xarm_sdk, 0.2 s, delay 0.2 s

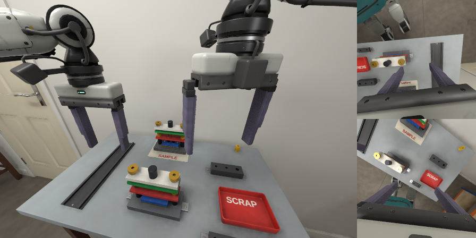R 340 -151 274, 0 0 -100, 0 -100 0, 128. L 463 114 220, 1 0 -100, 35 94 1, 88. Base. Camera 159 -20 434, 87 -19 -45, -22 -98 0
right.set_servo_cartesian([340.4, -151.5, 274.5, -180.0, 0.0, 0.0])
right.set_gripper_position(850)
left.set_servo_cartesian([463.3, 113.7, 220.3, 179.7, 0.2, 159.8])
left.set_gripper_position(584)
base.move(0.0, 0.0, 0.0)

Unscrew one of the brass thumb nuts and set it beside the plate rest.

right.set_servo_cartesian([340.5, -151.4, 274.4, -180.0, 0.0, 0.0])
left.set_servo_cartesian([433.7, 65.7, 192.9, 180.0, 0.0, 140.7])
left.set_gripper_position(327)
base.move(-0.1, 0.0, 0.0)
